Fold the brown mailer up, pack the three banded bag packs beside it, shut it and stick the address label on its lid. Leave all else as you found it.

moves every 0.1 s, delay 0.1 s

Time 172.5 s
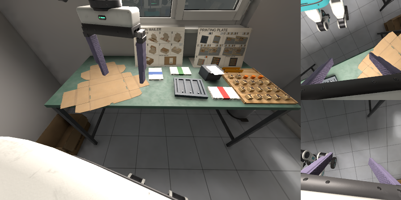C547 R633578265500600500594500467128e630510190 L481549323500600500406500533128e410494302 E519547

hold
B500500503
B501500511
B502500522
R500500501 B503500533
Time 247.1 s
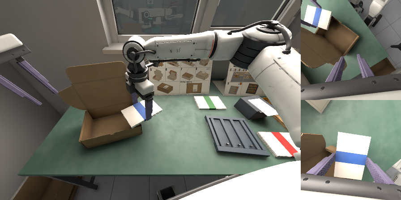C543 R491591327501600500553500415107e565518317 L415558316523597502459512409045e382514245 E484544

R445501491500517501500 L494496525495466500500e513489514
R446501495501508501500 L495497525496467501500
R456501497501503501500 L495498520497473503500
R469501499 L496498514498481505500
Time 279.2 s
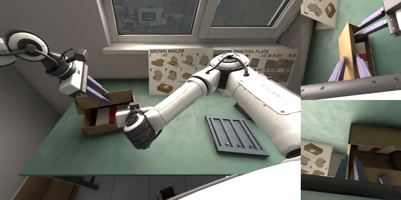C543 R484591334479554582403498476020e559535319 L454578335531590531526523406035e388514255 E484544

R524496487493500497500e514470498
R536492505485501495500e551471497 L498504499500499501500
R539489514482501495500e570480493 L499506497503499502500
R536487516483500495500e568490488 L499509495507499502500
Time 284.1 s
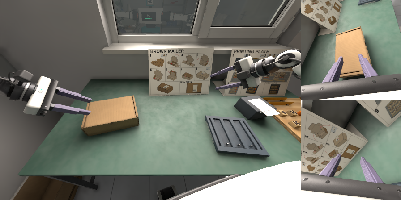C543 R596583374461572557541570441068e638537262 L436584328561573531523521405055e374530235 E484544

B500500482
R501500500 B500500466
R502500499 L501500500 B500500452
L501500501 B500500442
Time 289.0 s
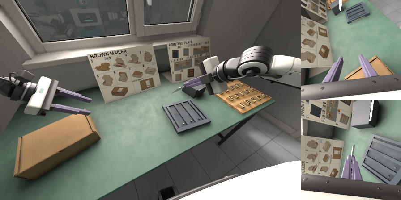C543 R546576356466572561535570437000e634533273 L436584328561573531524521405055e374530235 E484544

R447500489500505500500
R446500489500505501500
R446500489500506501500
R446500489500506501500e442481543
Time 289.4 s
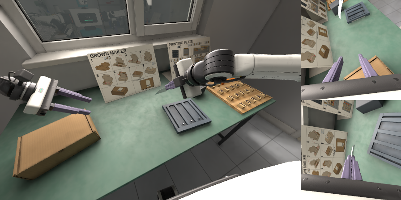C543 R522575351471571564529570435000e618524294 L436584328561573531524521405055e374530235 E484544

R446500489500505501500e438482536
R446500489500505500500
R446500489500505500500
R446500489501505501500
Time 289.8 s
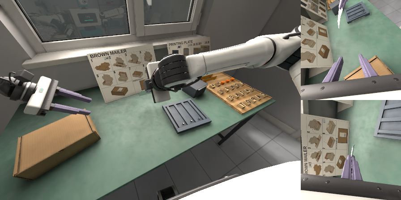C543 R498575347477571566523570433000e591517311 L436584328561573531524521405055e374530235 E484544

R446500489501505501500
R446500489500504500500e435496503
R446500488500502500500e439497497
R448499489501501501500
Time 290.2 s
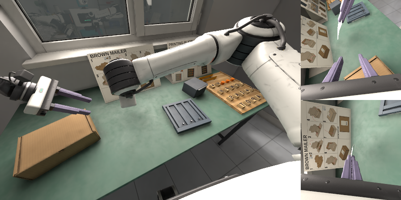C543 R474575342482571568518570431000e561516316 L436584328561573531524521405055e374530235 E484544

R458500491
R470500494
R485499497500499500500
hold
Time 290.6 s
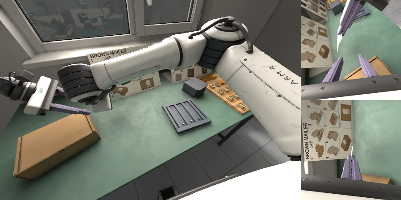C543 R457575338483571569517571431000e541516313 L436584328561573531524521405055e374530235 E484544

hold
hold
B500500501
B500500509
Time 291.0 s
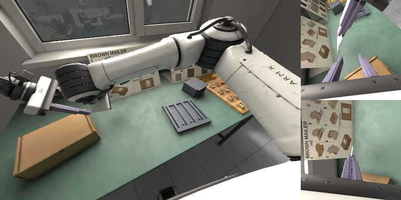C543 R457575338482571568518571432000e540516313 L436584328561573531523521405055e374530235 E484544

B500500523
R498500499 B500500539
L499500499 B500500552
B500500561
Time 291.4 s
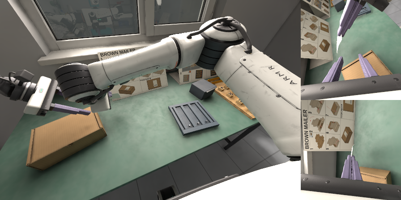C543 R457575338482571568518571431000e542516312 L436584328561573531524521405055e374530237 E484544

B500500566
R499500500 L499500500 B500500567
B500500564
L500500500 B500500557
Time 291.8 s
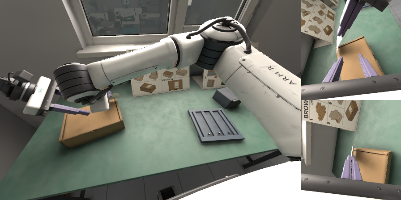C543 R456575338483571568518571431000e542516312 L435584327561573531524521405055e374530238 E484544

R501500500 B500500546
B500500532
R501500501 L501500500 B500500516
R502500501 L502500501
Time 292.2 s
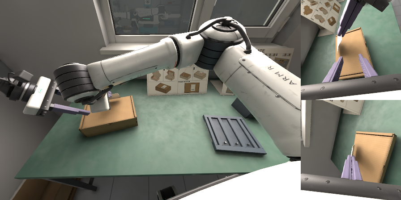C543 R457575338483571569518571432000e541516313 L436584327561573531524521405055e374530235 E484544

hold
hold
hold
R500501500
R500507500
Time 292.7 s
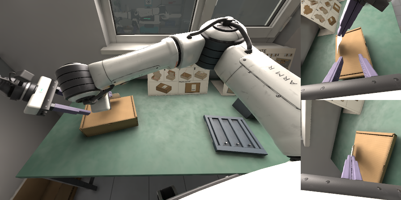C543 R457575338482571568518571432000e540516313 L436584328561573531524521405055e374530235 E484544

R501514498 L502500502500500500460
R502517491 L511501513499500499460
R504517485 L520502524498500498460
R504518485 L524503528498500498500
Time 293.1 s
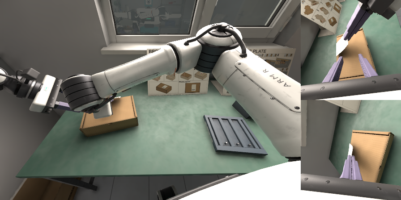C543 R458581336482571568518571432000e540519313 L439584332562573530524520405055e375530238 E484544

R503519487 L525504529499500498500
R503521490 L525506528499500498466
R502522493 L524510526499500498500
R501519496 L521518520499499497500
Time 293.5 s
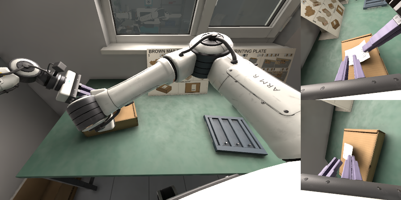C543 R459590330482571569518571432000e538523313 L450587344564571527523516404014e383532253 E484544

R500513498 L518526512499499497500
R500507499 L510526506e507509509
L503521502e503506503
L500512500e500505500
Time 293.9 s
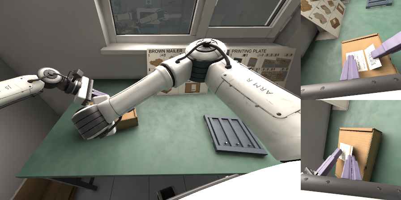C543 R459594330482570569517571432000e537526314 L457596349567570527525514404000e389537260 E484544

L499509498e500502500
L498500498e499498499
L499492496
L504491483
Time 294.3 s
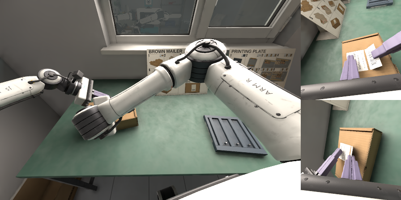C543 R459594330482570569517571432000e536526314 L457596349566570527525514404000e388537260 E484544

L507498470
L505510477
R500502500499500500512 L502517491
L501513498
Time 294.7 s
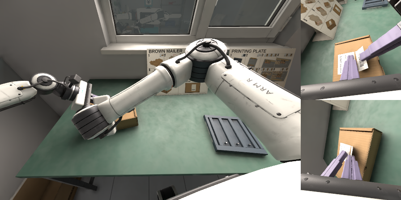C543 R459594330482570569517571432000e537526314 L459596340566570528525514404000e384535254 E484544

L500511498
hold
hold
hold
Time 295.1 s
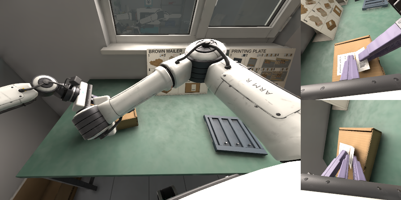C543 R459595330482570569518571432012e536526314 L459596340567569528525515404000e383536254 E484544

R501500499
R503499492
R506497483
R513493478
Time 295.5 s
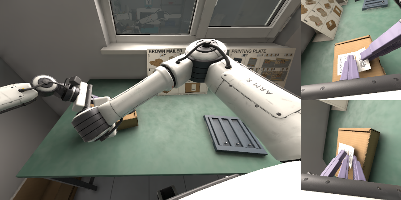C543 R460594327482570569517571432012e537526314 L459596340567568528525515404000e383536254 E484544

R523488477 L498510498
R532485489 L498501498
R537485504500501499540 L500492497
R540484510500501499540 L505491484
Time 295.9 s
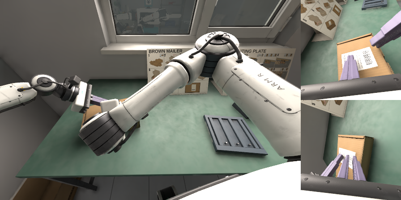C543 R472589321482570569517571432012e542523315 L459596339567569527525514404000e383536254 E484544

R541483509500500500540 L508498470
R540483509500500500540 L505511477
R539484510499501499540 L502517492
R539484510499501499538 L501513498
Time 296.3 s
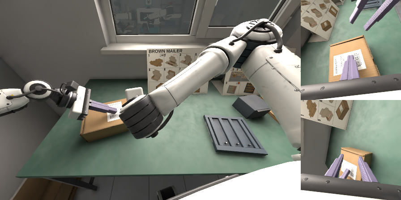C543 R489582325482570569518571432052e562518317 L461596331566569528525515404000e380534248 E484544

R538484509e547490491 L499512497e501499502
R530488508e538491490 Le502498503
R521492506
R511496504
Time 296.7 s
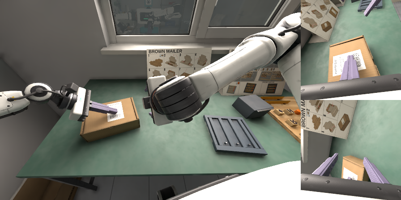C543 R504576328482571568517571431090e582514313 L461597331567568529525515404000e379534248 E484544

hold
hold
hold
hold
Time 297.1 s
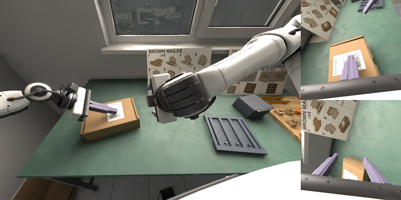C543 R506575329483571568517570431090e585514312 L462596331567568529525515404000e380534248 E484544

hold
R500501502
hold
R500501502
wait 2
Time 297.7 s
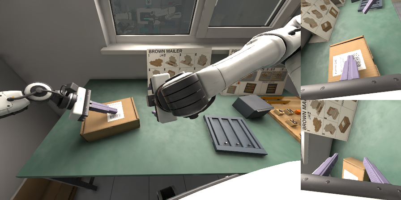C543 R506575329483571568517570431090e586514312 L462596331567568529525515404000e380534248 E484544

hold
L497500498
L493489497
L482474496
L469467492500500501540
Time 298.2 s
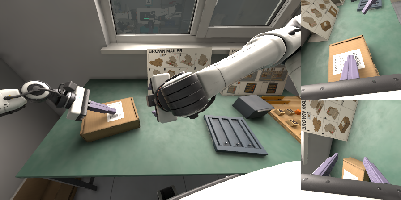C543 R506575329483571568518570431090e586514312 L460594330567569527525514404000e379533247 E484544

L460469490500500500540
L457473489499501500540
L456475489499501500540
L457476490500500500540
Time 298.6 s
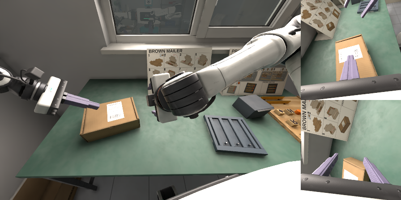C543 R506575329483571568517570431090e586514312 L444581326566570527525514404000e374530237 E484544

L465480491500500500540e496493485
L476486493500501500540
L488493497500500500540
L496499500500500500540
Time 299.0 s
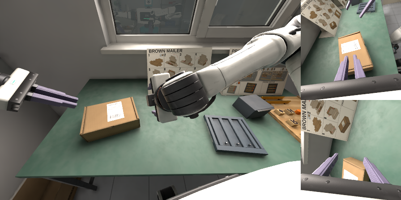C543 R506575329483571568517570431090e586514312 L428572322566570527524514404028e372528229 E484544

L500501500500500500540
L501501500499500500523
hold
hold
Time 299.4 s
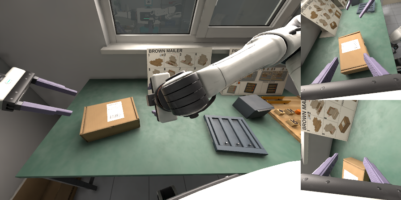C543 R506575329483571568517570431090e586513312 L427571322566570527525514404090e372528229 E484544

hold
hold
hold
L500500500
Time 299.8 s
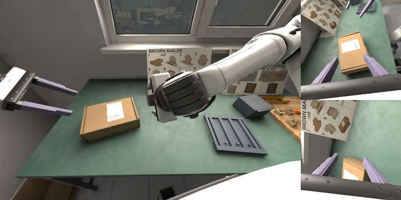C543 R506575329483571568517570431090e586513312 L427572322566570527525513404090e372527229 E484544

hold
hold
hold
hold
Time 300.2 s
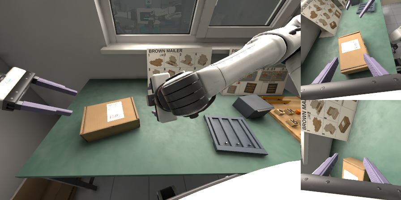C543 R506575329483571568517570431090e586514312 L428571322566570527524513404090e372527229 E484544

done
